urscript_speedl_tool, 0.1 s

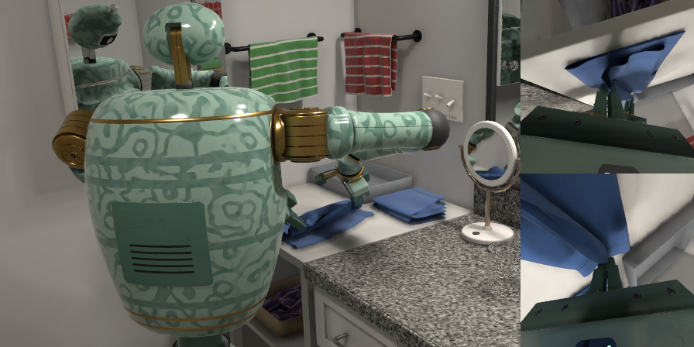R 227 605 1746, 15 81 57, -34 -50 80, 5. L 59 600 1572, 55 71 44, -18 -41 89, 4. Base. Camera 1508, -2 28 96, 100 7 0

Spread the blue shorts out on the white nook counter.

speedl(in_tool([0.006, 0.001, 0.000, 0.00, 0.00, 0.00]), a=5) # right
rq_move(255) # right
speedl(in_tool([0.000, 0.000, 0.000, 0.00, 0.00, 0.00]), a=5) # left
rq_move(253) # left
set_base([0.000, 0.000, 0.00])
